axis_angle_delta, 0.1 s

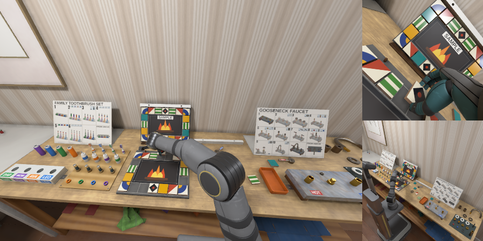R 515 314 68, 2 0 -100, 100 -1 2, 39, tips 12 14 105, 18 65 105, 4 66 105. Base. Camera 28 165 615, 83 5 -55, 7 -100 0

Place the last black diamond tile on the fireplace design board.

position: 0.0 0.7 -2.6; rotation: 0.57 0.82 0.00 0.6; gripper: 2.4; thumb: 0.3 1.9 -0.4; index: -0.1 -1.1 -0.2; middle: 0.0 -0.7 -0.1
base: 0.0 0.0 0.0
